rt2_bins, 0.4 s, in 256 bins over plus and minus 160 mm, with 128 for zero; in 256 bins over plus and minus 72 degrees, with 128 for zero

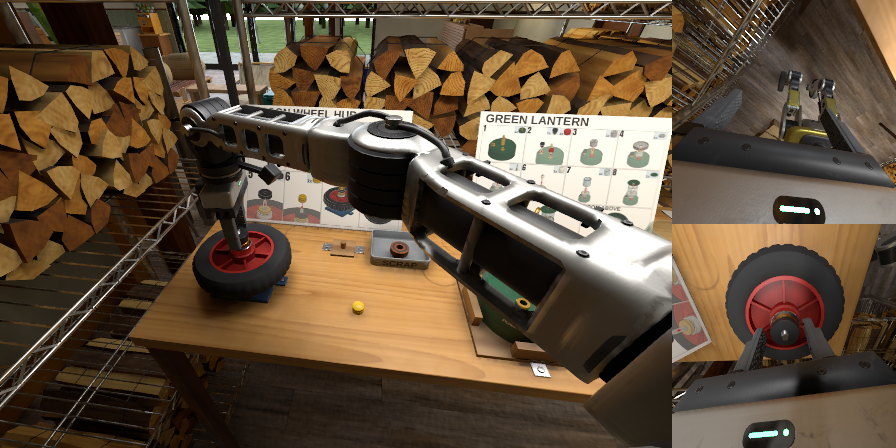R 590 -40 125, 0 0 -100, -94 35 0, 52. L 257 224 311, 0 0 -100, 0 -100 0, 110. Base. Head -24 37. Camera 119 -35 473, 73 -32 -60, -40 -91 0

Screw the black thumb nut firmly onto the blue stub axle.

0 127 128 128 128 128 218 135 128 128 128 128 128 128 0 128 128 128 128 128
